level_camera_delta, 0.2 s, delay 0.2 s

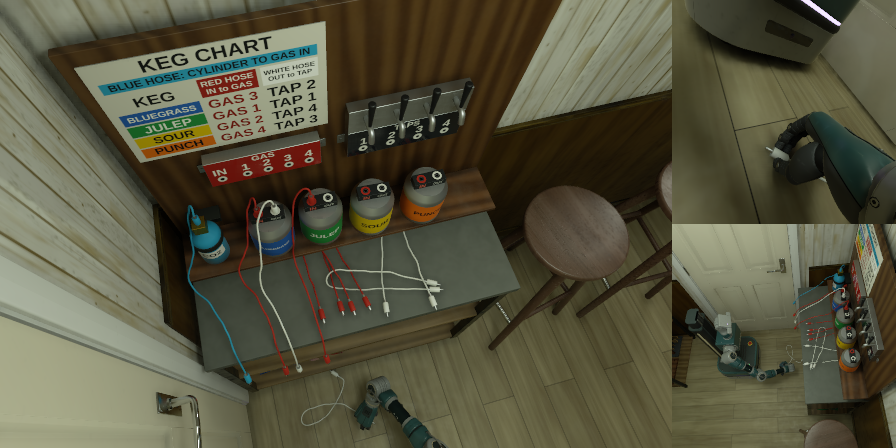R 138 2042 69, 9 99 -7, -53 -1 -85, 10, tips 15 34 124, 24 59 125, 7 59 125, -10 40 58, -21 40 53. Base. Camera 2057, 0 91 42, 100 0 0

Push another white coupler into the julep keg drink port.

R502492500501499501490t503525490i497488495m499486493r499503497l499502497 B500500500
